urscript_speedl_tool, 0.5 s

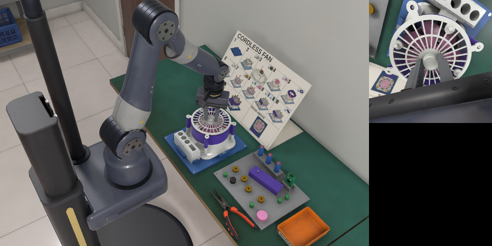R 105 1000 1003, 0 100 0, -98 0 22, 26. Base. Camera 1128, 0 72 70, 100 -1 0

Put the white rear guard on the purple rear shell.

speedl(in_tool([0.000, 0.000, 0.008, 0.00, 0.00, 0.00]), a=5)
rq_move(171)
set_base([0.000, 0.000, 0.000])
